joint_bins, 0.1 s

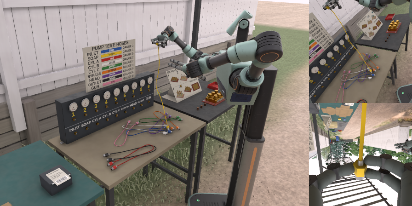R joints 44 65 81 130 -89 -141, 520 -392 592, 37 90 -23, -93 38 -2, 13, tips 0 -16 129, 12 13 130, -12 13 130. L joints 2 137 135 36 49 133, 351 97 553, 4 -94 -34, -91 11 -40, 126, tips 0 102 126, 12 -103 129, -12 -103 129. Torso joints 828. Base. Camera 526 1467 981, 0 -91 -42, -100 -1 3

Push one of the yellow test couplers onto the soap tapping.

118 127 130 122 125 117 1 128 128 128 128 128 128 128 128 128 128 128 128 128 128 128 255 128 128 128 128 128 128 128 128 128 128 128 128 128
